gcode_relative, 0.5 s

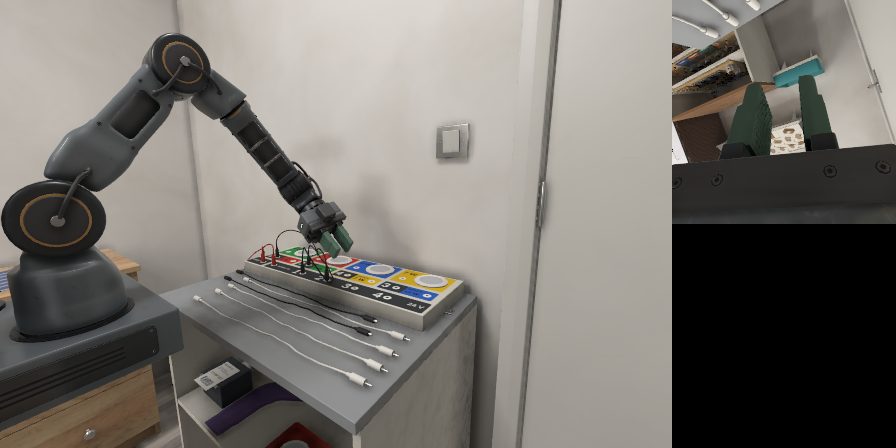R 495 -201 962, -2 -75 -66, 96 -21 20, 26. Base. Camera -15 -639 1140, 74 65 -18, 66 -75 -3

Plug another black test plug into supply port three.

G91 G1 X-13.6 Y-49.8 Z-61.8 A-8.2 B11.3 C8.9 S25.7
